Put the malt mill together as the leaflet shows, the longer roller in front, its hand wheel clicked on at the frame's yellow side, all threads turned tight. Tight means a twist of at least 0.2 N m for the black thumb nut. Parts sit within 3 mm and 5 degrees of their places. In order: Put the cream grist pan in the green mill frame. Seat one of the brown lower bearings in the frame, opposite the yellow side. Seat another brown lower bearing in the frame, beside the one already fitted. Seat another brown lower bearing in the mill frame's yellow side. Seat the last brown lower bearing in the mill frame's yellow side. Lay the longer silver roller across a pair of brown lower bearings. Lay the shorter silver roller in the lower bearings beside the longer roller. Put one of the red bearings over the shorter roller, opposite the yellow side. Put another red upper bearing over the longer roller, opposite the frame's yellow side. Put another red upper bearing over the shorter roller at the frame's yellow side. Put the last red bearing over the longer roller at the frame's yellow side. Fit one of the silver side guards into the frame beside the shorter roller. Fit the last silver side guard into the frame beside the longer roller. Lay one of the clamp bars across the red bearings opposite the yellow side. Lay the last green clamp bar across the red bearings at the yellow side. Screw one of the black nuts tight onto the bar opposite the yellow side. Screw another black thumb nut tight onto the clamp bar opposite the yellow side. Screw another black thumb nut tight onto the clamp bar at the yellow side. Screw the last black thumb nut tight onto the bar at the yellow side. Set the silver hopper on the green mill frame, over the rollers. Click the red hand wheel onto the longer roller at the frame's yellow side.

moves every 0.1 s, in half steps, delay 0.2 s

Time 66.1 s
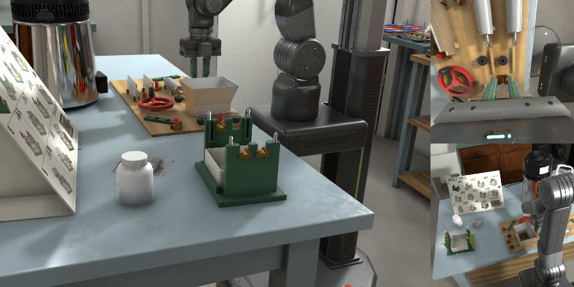C521 R491586598499600499592501538023e553461605

R463466427501506497500
R453496405499510498500
R451510401500510500500
R452522403500510500500
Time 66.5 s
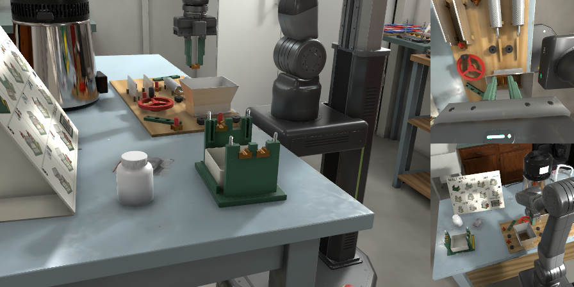C521 R486573588500600500593500536023e560461607

R455536408498510501500
R466562432498508501500
R482586460498506501500
R493594483
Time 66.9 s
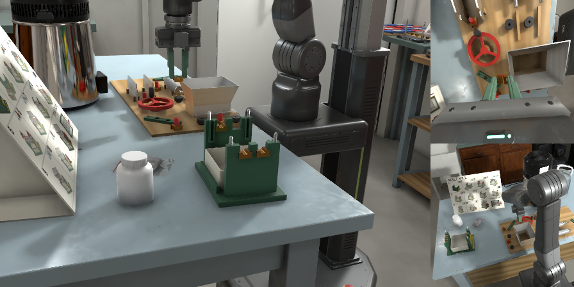C521 R476581567500600501596499528023e542464593

R498586497
R501564502
R503542501
R503518501
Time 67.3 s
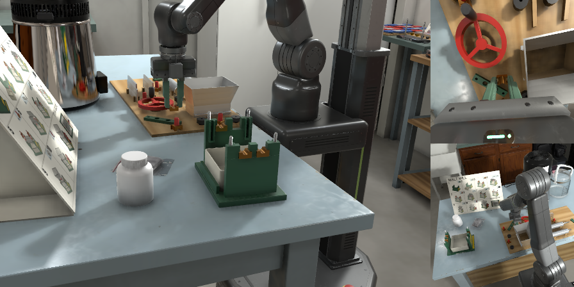C521 R475598564500600500596500527023e532468586

R501504502
R501500502
hold
hold
hold
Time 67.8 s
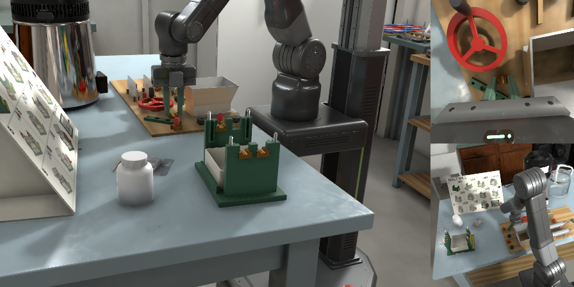C521 R475602564500600500596500527023e528470583

R501500502500500500510
R501500502500500500509
hold
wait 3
R503490501
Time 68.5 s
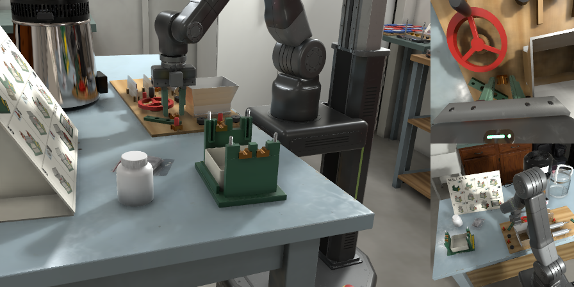C521 R475602564500600500596500527032e528470583

R503474501
R500448500
R500424500
R501408502
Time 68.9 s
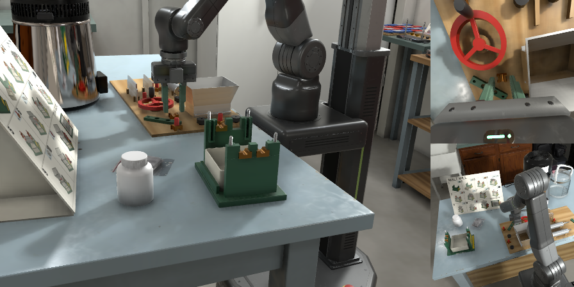C521 R475598564500600500596500527032e530469584

R501402502
R500418500500492500500
R500450500500478500500
R500486500500458500500
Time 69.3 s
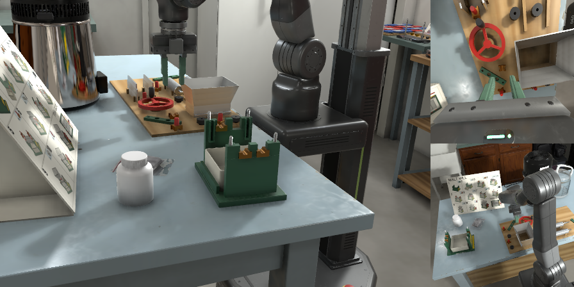C521 R475578564500600500596500528032e541464593

R500514500500438500500
R503530501502426499497
R501530502500422500500
R501530502500422500500
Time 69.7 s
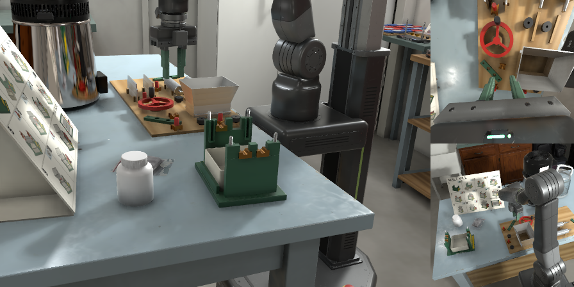C521 R475577564500600500580500560032e544464595

R501528502500424500500
R502528499500424500500
R500530500500422500500
R501532502500424500500
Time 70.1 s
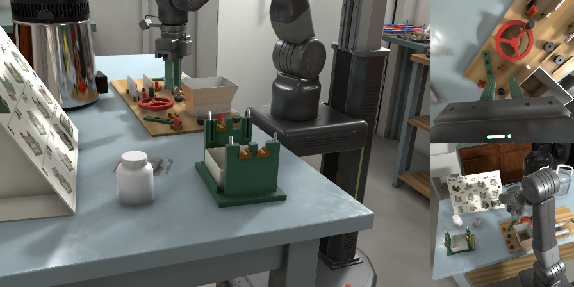C521 R475583564500600500533500594029e540465592

R501536502500428500500
R503536501500446500500
R500534500500474500500
R501526502
